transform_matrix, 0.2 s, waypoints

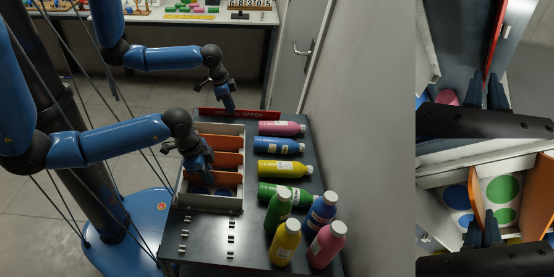R 384 -102 904, 34 0 -94, 0 100 0, 8. L 430 230 908, 34 0 -94, 0 100 0, 14. Base. Camera 442 -555 1517, -9 71 -70, 99 12 -2
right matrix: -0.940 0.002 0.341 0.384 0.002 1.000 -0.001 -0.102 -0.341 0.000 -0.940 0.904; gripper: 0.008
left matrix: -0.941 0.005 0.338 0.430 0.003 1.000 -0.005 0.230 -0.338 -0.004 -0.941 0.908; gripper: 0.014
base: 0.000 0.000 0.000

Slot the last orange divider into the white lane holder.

right matrix: -0.940 0.003 0.340 0.384 0.003 1.000 -0.001 -0.102 -0.340 0.000 -0.940 0.904; gripper: 0.000
left matrix: -0.940 0.004 0.342 0.432 0.003 1.000 -0.004 0.230 -0.342 -0.003 -0.940 0.902; gripper: 0.013
